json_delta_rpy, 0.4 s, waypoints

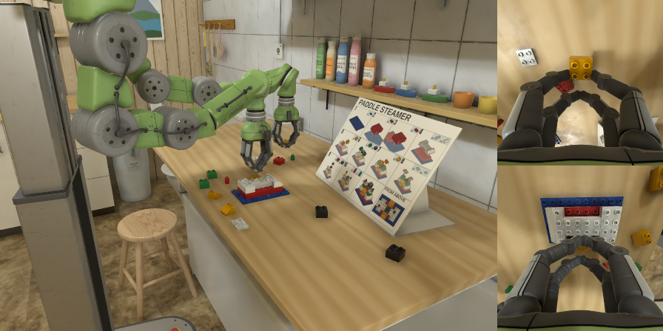R 455 27 941, 1 -1 -100, -99 -14 0, 0, tips 19 -2 145, 18 7 145, -18 5 147, -18 -4 146. L 644 250 929, 1 0 -100, 99 -13 1, 25, tips 19 21 145, 18 -20 146, -18 -4 145, -18 5 145. Base. Camera 132 -988 1360, 26 89 -36, 96 -29 -2

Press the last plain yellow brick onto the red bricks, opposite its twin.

{"right": {"position": {"x": 37.5, "y": -92.7, "z": 18.7}, "rotation": {"roll": 0.2, "pitch": 0.1, "yaw": 4.1}, "grip": 0.15, "thumb": {"thumb_x": -0.6, "thumb_y": -22.3, "thumb_z": 2.0}, "index": {"index_x": 0.0, "index_y": 20.0, "index_z": 1.0}, "middle": {"middle_x": 0.0, "middle_y": 22.0, "middle_z": -0.2}, "ring": {"ring_x": 0.0, "ring_y": -22.2, "ring_z": 0.0}}, "left": {"position": {"x": -56.4, "y": -98.7, "z": 24.8}, "rotation": {"roll": -0.5, "pitch": 0.6, "yaw": 4.2}, "grip": 0.08, "thumb": {"thumb_x": 0.0, "thumb_y": -31.6, "thumb_z": -15.7}, "index": {"index_x": 2.0, "index_y": 44.0, "index_z": -27.0}, "middle": {"middle_x": 0.0, "middle_y": 39.2, "middle_z": -32.1}, "ring": {"ring_x": 0.0, "ring_y": -39.1, "ring_z": -31.1}}}
